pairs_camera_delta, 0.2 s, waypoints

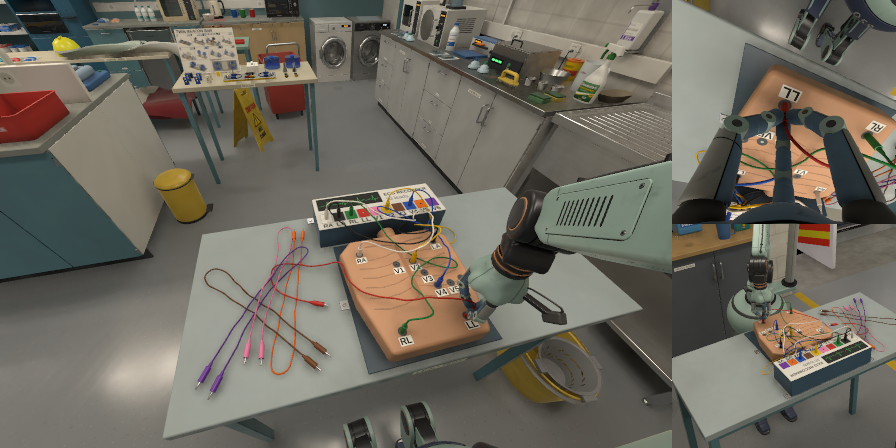R 284 172 516, 0 70 72, -100 6 -7, 2, tips 0 -9 146, 8 7 146, -7 3 145. Base. Head -13 46. Camera 586, 0 -70 -72

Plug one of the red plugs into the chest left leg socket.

position x=-1 y=+1 z=-1 rotation rx=-0.1 ry=+0.0 rz=+0.0 grip=-2 thumb thumb_x=+0 thumb_y=+4 thumb_z=-2 index index_x=-8 index_y=-6 index_z=-3 middle middle_x=+6 middle_y=-3 middle_z=-3 | base forward=+0 left=+0 turn_left=+0.0 | head pan=+0.1 tilt=+0.0
